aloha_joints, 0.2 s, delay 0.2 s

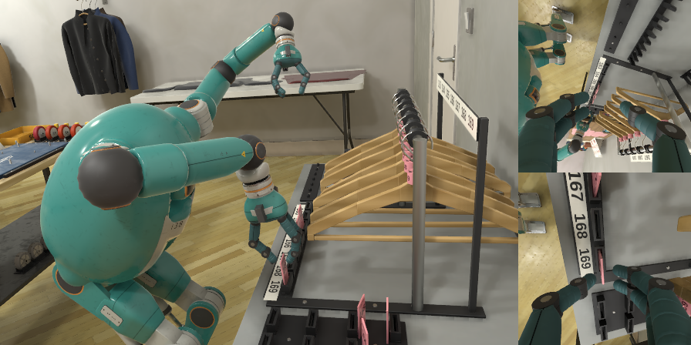R joints 128 87 -90 131 89 -75 71, 462 -219 59, 20 1 -98, 98 3 20, 22, tips 0 -20 145, 12 19 147, -12 19 147. L joints 124 120 -59 104 -40 96 47, 391 357 305, 16 -52 -84, 95 32 -1, 42, tips 0 30 145, 12 -29 147, -12 -29 146. Torso joints 304. Base. Camera 686 -1037 547, -28 90 -33, 96 26 -10
[2.165, 2.103, -1.027, 1.818, -0.695, 1.677, 0.821, 0.33, 0.000, 0.030, 0.145, 0.012, -0.029, 0.147, -0.012, -0.029, 0.146, 2.226, 1.514, -1.564, 2.278, 1.561, -1.314, 1.234, 0.18, 0.000, -0.020, 0.145, 0.012, 0.019, 0.147, -0.012, 0.019, 0.147, 0.304, 0.000, 0.000, 0.000]

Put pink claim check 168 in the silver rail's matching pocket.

[2.164, 2.102, -1.027, 1.816, -0.696, 1.677, 0.819, 0.33, 0.000, 0.030, 0.145, 0.012, -0.028, 0.147, -0.012, -0.029, 0.146, 2.229, 1.649, -1.530, 2.148, 1.692, -1.408, 1.080, 0.17, 0.000, -0.019, 0.145, 0.012, 0.019, 0.147, -0.012, 0.019, 0.147, 0.304, 0.000, 0.000, 0.000]
